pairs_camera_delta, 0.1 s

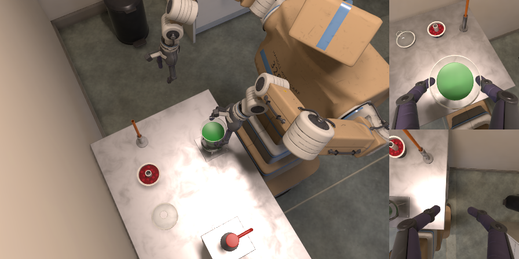R -109 -208 1221, -17 45 88, -47 -82 32, 53, tips 0 -35 146, 0 35 147. L 71 4 1175, -49 39 78, -15 -92 37, 80, tips 0 51 146, 0 -46 147. Base. Camera 2038, 0 -37 -93

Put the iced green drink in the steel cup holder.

R: position x=+0 y=+0 z=+0 grip=+1 thumb thumb_x=+0 thumb_y=+1 thumb_z=-1 index index_x=+0 index_y=+0 index_z=+0 | L: position x=-1 y=+10 z=+25 rotation rx=+0.0 ry=-0.1 rz=+0.0 grip=-15 thumb thumb_x=+0 thumb_y=-12 thumb_z=+0 index index_x=+0 index_y=+20 index_z=-2 | base forward=+0 left=+0 turn_left=+0.0
